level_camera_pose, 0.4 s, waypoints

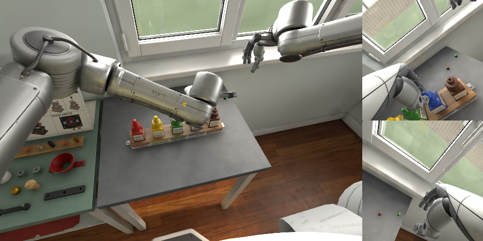R 269 405 605, 0 100 0, -11 0 99, 41, tips 14 22 134, 26 79 135, 7 80 135, -11 43 71. L 58 516 467, 0 100 0, 23 0 -97, 2, tips 16 -38 134, 17 -63 135, 7 -49 67, -11 -47 60. Base. Head -13 51. Camera 657, 0 78 63, 100 0 0
R567601401500600500489500599041t500500500i500500500m500500500r500500500 L514629367500600500523500403002t500500500i500500500m500500500r500500500 B500500500 E500500

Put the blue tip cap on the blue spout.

Rr500500499 L514630367500600500523500403005t500501500i500499500
